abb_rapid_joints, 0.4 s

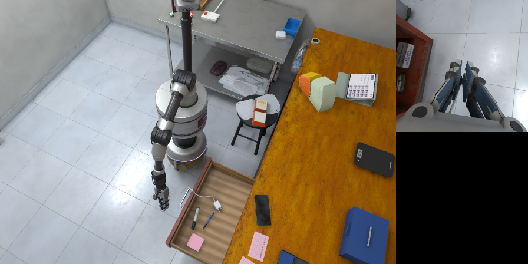R joints 86 101 64 -48 -22 -117, 147 -573 470, 32 -45 -83, -92 6 -38, 10. Torso joints 11. Camera 572 -946 2299, -22 47 -85, 90 44 0
MoveAbsJ [85.6,101.1,64.5,-47.8,-22.3,-116.9], vmax, fine, tool0;
g_MoveTo 10.0;
Set_torso [11.1];

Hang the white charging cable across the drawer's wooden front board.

MoveAbsJ [80.8,113.7,48.7,-48.1,-22.8,-118.0], vmax, fine, tool0;
g_MoveTo 0.2;
